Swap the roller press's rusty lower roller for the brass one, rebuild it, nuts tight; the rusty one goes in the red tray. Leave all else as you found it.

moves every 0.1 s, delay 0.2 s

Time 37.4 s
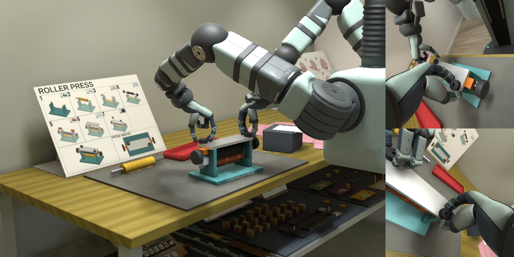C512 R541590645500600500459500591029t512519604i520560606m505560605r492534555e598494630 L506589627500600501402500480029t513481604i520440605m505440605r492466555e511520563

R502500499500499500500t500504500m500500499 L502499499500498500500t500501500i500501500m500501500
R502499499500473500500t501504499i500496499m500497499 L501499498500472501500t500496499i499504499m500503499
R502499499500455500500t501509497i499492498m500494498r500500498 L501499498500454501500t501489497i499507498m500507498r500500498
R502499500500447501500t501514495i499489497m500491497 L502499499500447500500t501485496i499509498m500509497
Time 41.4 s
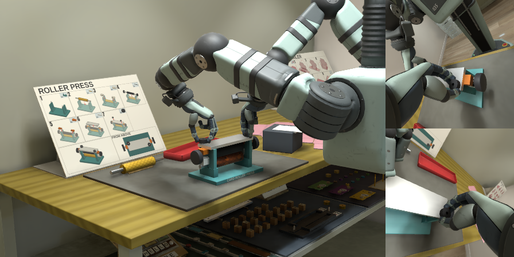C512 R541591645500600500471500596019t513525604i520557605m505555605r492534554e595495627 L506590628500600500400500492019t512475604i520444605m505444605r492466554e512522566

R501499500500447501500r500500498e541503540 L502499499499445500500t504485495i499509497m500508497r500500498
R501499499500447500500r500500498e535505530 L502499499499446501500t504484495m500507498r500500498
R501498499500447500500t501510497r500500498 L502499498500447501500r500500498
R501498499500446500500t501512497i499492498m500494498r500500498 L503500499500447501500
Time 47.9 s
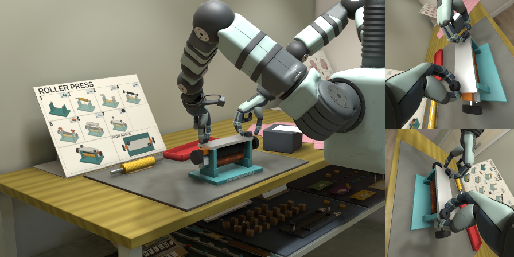C512 R541590646500600500401500512029t512519604i520561605m505560605r492534552e619496651 L507589627500600500469500405030t512481604i520439605m505439605r492466553e512507544

R500501500500554500500 L501500500500554500500
R500500499500555500500t500502500i500498500m500499500 L501501499500554500500t501498500i500502500m501501500
R501501499500555500500t500504500i500495500m500496500 L502501500500554499500t501495500i500505500m501504500
R501501499500548501500t500504500e466518477 L502500500499547499500t500495500i500505500m500504500
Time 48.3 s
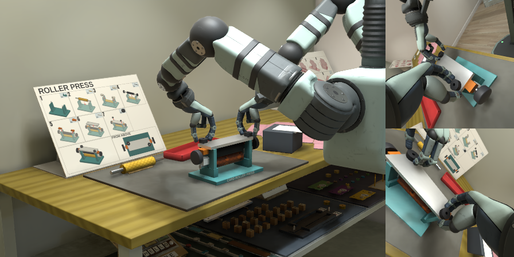C512 R541590646500600500438500578030t513518604i520561605m505560605r492534555e603493634 L506589628500600500410500456029t512482605i520440605m505440605r492466555e511516557

R501501500500528501500t500504500i500495500m500496500 L502500500499527500500t500495500i500505500m500504500
R502500500500505500500t500503500i500501500m500501500 L502499499500504501500t500499500i500502500m499500500
R503499499501478500500t500501500i500499500m501500500 L502499498500478501500t501494498i499505498m500502499r500500499
R502499499500457500500t500507498i499496499m500497499r500500499 L501499498500458500500t501487496i499507498m500505498r500500497
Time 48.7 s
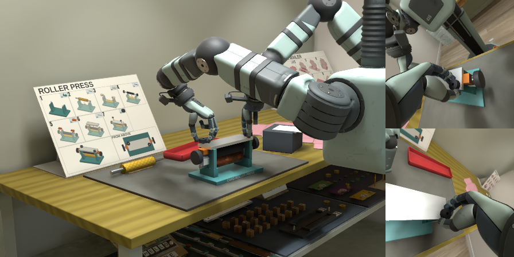C512 R540591646499600500498500600022t513522604i520556606m505557605r492534555e590498623 L506590628500600500402500519022t513477605i520443606m505443605r492466555e514526571

R502499500500448500500t501513496i499491498m500493498r500500497 L501499499500447500500t502484495i499508498m500507498
R502499500500446500500t500509497i499493498m500495498 L502499500500445501500
R502499500500446500500t500510497m500495498 L502499500500446501500t502485495i499509497m500508497r500500498e495477461
R502499500500446501500t500512497i499492498m500494498r500500498e540503540 L502499500500447500500r500500498
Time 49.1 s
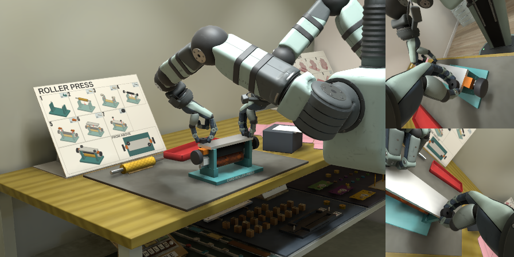C512 R541591645500600500449500586019t514525604i520556605m505556605r492534554e600493631 L506590627500600500405500468019t512475604i520444605m505443605r492466553e511518560

R501499500500447501500m500493498r500500498e534507532 L502499500500448501500i499508498r500500498
R501498500500447500500t500514496i499491498m500492498r500500498 L502499499500448501500
R501498500500445500500t500511497i499492498m500493498r500500498 L502499500500446501500t503484495r500500498
R501498501500444500500t500510497i499494498m500494498r500500498 L502499500500445501500
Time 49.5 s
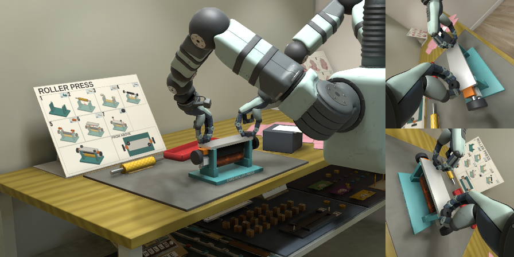C512 R541591645500600500403500524018t513525604i520555605m505556605r492534551e616494647 L507590627500600500457500410018t512475604i521446605m506444604r492466551e511508545

R501498500500444500500t501512497r500501498 L501498500500445501500
R501499500500445501500t501514496i499493498m500493498 L501498500500445501500t504485496i498507498r500499498
R501499500500445501500t501515495m500492497r500501499 L501498500500445501500
R501499500501445500500r500501499 L501498500500445501500
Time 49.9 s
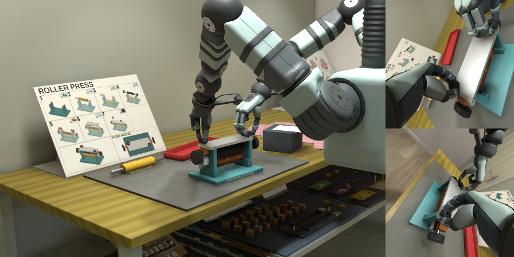C512 R541590646500600500416500446018t513524604i520554605m505556605r492534549e620502658 L507590627500600500536499407018t512475604i521445605m506444605r492466549e519500546

R500499499501446500500i499492498 L500498500500446501500
R500499498500451499500 L501498500500450501500t502485495r500499500
R501499498500468499500 L502498500501467500500
L502499499501487500500
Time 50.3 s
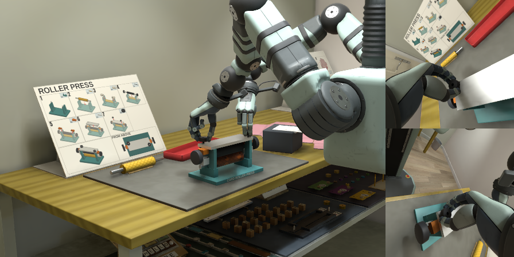C512 R541590646499600500483500401018t513525604i520554605m506556605r492535547e605508657 L507589627500600499592500462018t514475604i520445605m506444604r492465547e535498565

Rt502512496i498494498m499493497r500501499
R501498498t502509498i499495499m499495498
R500498499500500500500 L500499499
R500495500t501510497 L499497500
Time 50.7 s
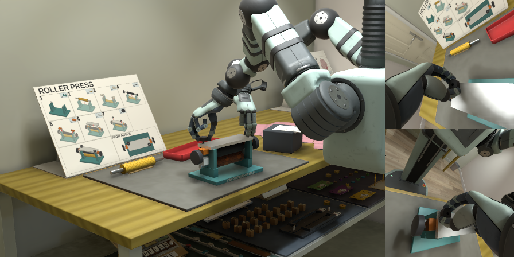C512 R541590646500600500511500401018t513525604i520554605m505556605r492536547e599511654 L507589628500600500600500491018t514475604i520445605m506444604r492464547e540500572

R501491500 L499493499
R504485501500504500500 L499487499
R509482504500508500500 L498484498500501500500
R514487508500512500500 L490487497500503500500
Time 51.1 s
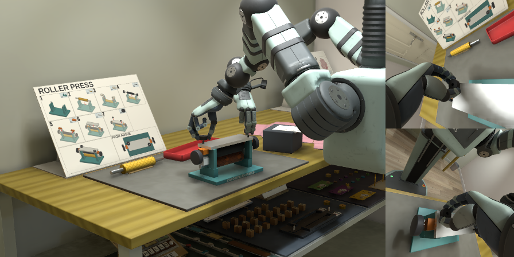C512 R541588646500600500511500401018t514524604i520555606m505555605r492537546e599510654 L507587628500600500600500490018t514475604i520445605m506444604r492464547e540499571

R518496512500516500500 L480492496500506500500t500485495r500499499e485501491
R519501514500518500500 L470499496500509500500
R519502514500518500500 L462503495500510500500
R519503513500518500500 L459507494500511500500
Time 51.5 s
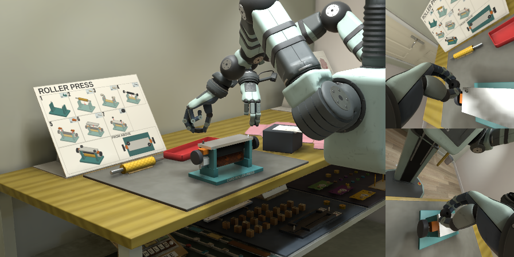C512 R546583650499600500494500400018t514524604i520555606m505555605r492537546e608506656 L503582627500600500599500486018t514475604i520445605m506444604r492464547e538498567

R518505512500518500500 L460511494500511500500
R517509511500518500500 L462517494500510500500
R516512511500518500500 L465522495501509500500
R514516510501518500500e518504509 L469527495501509500500
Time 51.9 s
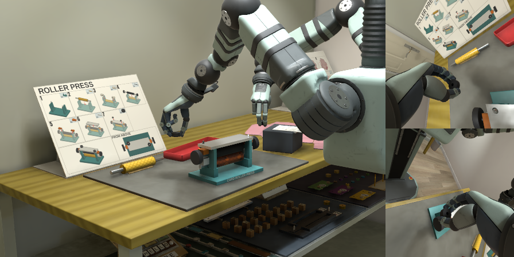C512 R554585656499600499467499406018t514524604i520555606m505555605r492537546e620503659 L485585625500600499595500470018t513475604i520445605m506444604r492463546e527501562

R512520509501518500500e515507510 L471531495500508500500
R511524507500518500500t499510497 L472531496500508500500
R510528507500518500500 L473530496500508500500
R510529507500518500500 L478525496501506500500
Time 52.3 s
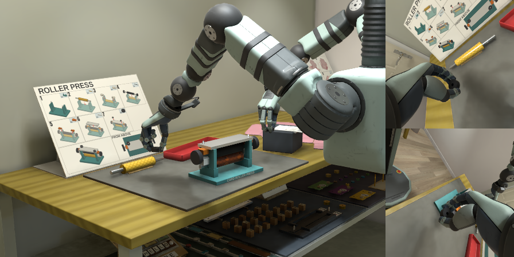C512 R560592661499600500443500418018t514524604i520555606m505555605r492537546e628504662 L471597623500600500591500458018t513475604i520445605m505444604r492463546e517509560

R509528506500518500500 L483520497501505500500
R508525504500515500500 L489515497
R507523503500512500500 L493513498500502501500
R505520502500508500500 L496513499
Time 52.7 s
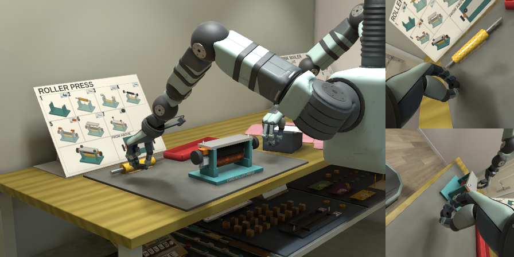C512 R564605664500600500423500436018t512524604i520554606m505556605r492537546e632508667 L461608623500600500586500449018t513475604i520445605m505444604r492463546e511518560

R503517502500505500500 L498513499
R501515500t502510497i499495498 L499511499
R500513499501501501500 L500509499
R500507499 L501505499
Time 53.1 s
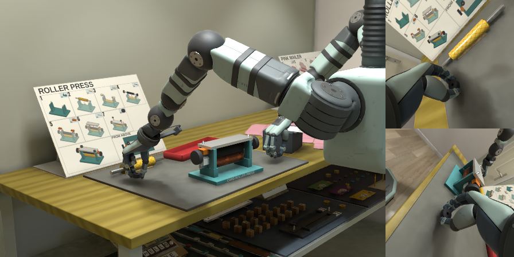C512 R567614666500600500415500447018t512524604i520554606m505556605r492537546e632513670 L459614622500600500585500448018t513475604i520445605m505444604r492463546e509522561

R501502499500500500500
L501500498
hold
hold
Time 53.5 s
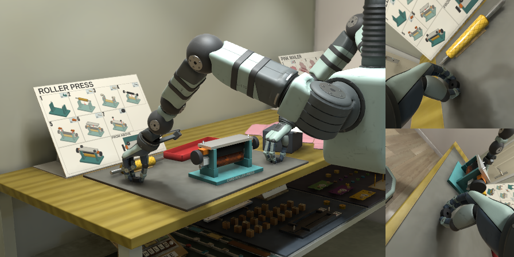C512 R567618666500600500415500448018t513524604i520554605m505556605r492537546e631515671 L458617622499600500585500448018t513475604i520445605m505444604r492463546e508524561

hold
hold
R500499498
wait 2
R500499499
hold
Rt500505499i499497499m500497499 Lt501491498i499504499m500504499
R500501499t500501500i500499500m500499500 Lt500499500i500501500m500501500
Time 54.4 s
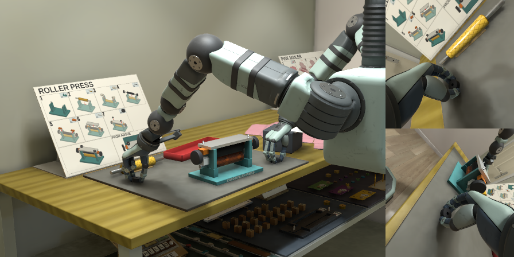C512 R566618666500600500415500448018t513524604i520554605m505556605r492537546e631515671 L458617622499600500585500448018t513475604i520445605m505444604r492463546e508524561

Rt500499500i500501500m500501500 Lt500501500i500499500m500499500
hold
Rt500499500i500501500m500501500 Lt500500499i500499500m500499500
Ri500502500m500501500 Lt500501500i500498500m500499500
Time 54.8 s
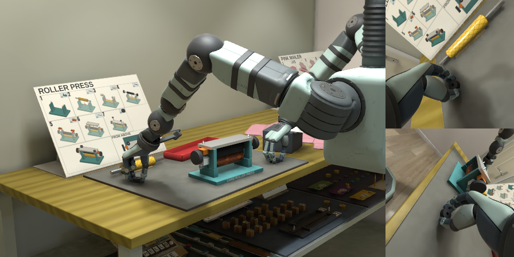C512 R566618666500600500415500448020t513523604i520555605m505557605r492537546e630516671 L458617622500600500585500448021t513477605i520444605m506443605r492463546e508524561

R501498499t500495500i500506500m500505500 L500497499t500504500i500494500m500496500
R501493499t500492500i500509500m500506500r500499504 L500491499t500508500i500491500m500494500r500501504
R500487500500503500500i500506500m500504500r500497505 L503482500500501500500t500504500i500496500m500497500
R499482501500509500500i500502500r500498506 L508473501500502500500t500504500i500497500m500496500r500501504
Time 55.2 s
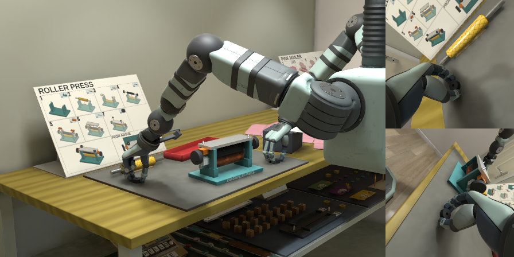C512 R566618666500600500415500448027t513520604i520559605m505560605r492536546e630515671 L458616622500600500585500448027t513480604i520440605m506440605r492464547e508524561

R498482502500513500500t500499500r500499505 L513470502501502500500m500497500r500501504
R497487503500515500500t500500501r500500504 L517475502501503500500t500506500i500496500m500494500r500501504
R496492504500516500500 L517480503500503500500t500503500i500498500m500497500r500501504
R496494504500517500500 L517482504499503500500t500505500i500496500m500495500
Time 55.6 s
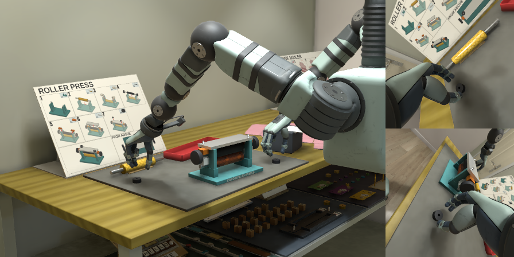C512 R565611667500600500408500461035t513515604i520563605m505563605r492534554e634511669 L462605623500600500584501445036t512485604i520436605m506435605r492465552e511517559

R496494504500517500500 L518481504500503499500t500502500i500498500m500498500
R496494504500517501500 L518481503500503499500t500505500i500495500m500495500
R496494504500517500500 L518481502500503500500t500502500i500498500m500498500
R497494503500517500500 L518481503500503500500t500505500i500495500m500495500
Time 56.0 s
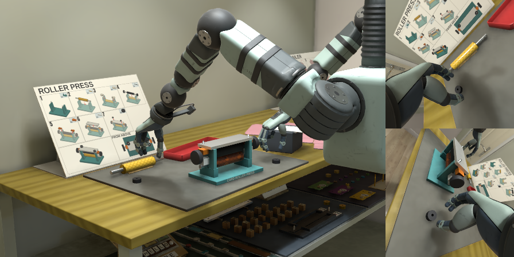C512 R563609669500600500401500485035t513516605i520563605m505563605r492534555e636509667 L470598625500600500581500442045t512489604i520432605m506431605r492466555e515510557

R497494503501517500500 L519481503500503500500t500502500i500498500m500498500
R496495503501516500500 L521482503500503500500t500505500i500495500m500495500
R496494504500516500500e493496496 L527482505500504500500t500502500i500498500m500498500
R496494504500517500500e493496496 L535484507500504500500t500505500i500495500m500495500e512489499
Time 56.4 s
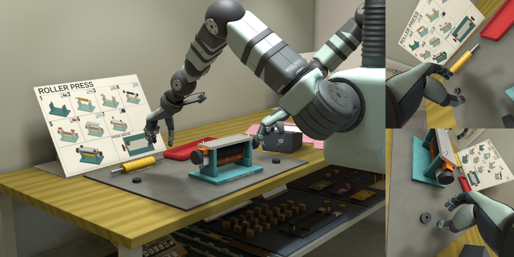C512 R562606671500600500401500511035t513516605i520563605m505563605r492534555e635506665 L478590626500600500578500438054t512493604i520428605m506426605r492466555e519504556

R497494504500517500500e489494494 L544487509500504500500t501506500i500495500m500495500
R497494503500517500500 L548493510500505500500m500497500
R496494503500517500500 L551497511500505500500t500503500
R496495504500517500500 L552499510500504500500
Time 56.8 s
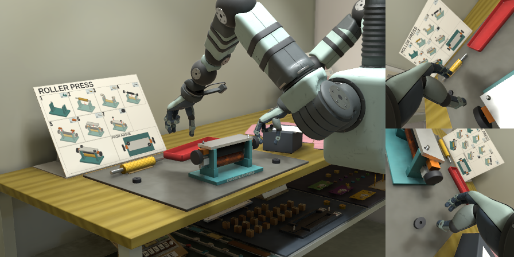C512 R560604673500600500406500535035t513516605i520563605m505563605r492534555e632504663 L494584630500600500574500433065t513499605i520422605m506421605r492466555e525498555

R496495504500517500500 L549499509500504500500
R496494503500517500500 L544500509500504500500
R496495503500515500500 L535501507501503499500
R497496502500511500500 L521504503501502499500
